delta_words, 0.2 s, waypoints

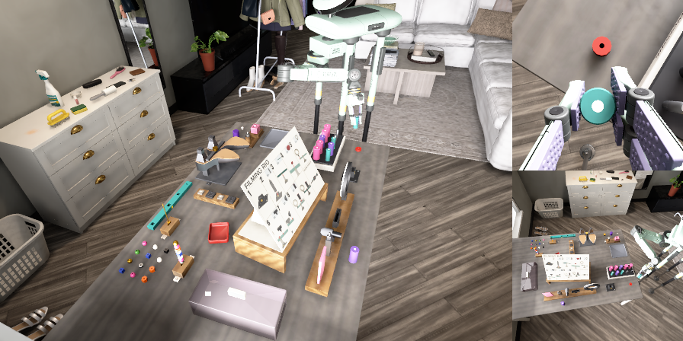R 496 924 1560, 7 88 -46, -99 0 -15, 23. Base. Camera 1063, -4 62 78, 100 6 0

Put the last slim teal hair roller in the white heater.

R left 34 up 8 away 3 cw 10 close 8 B500500500
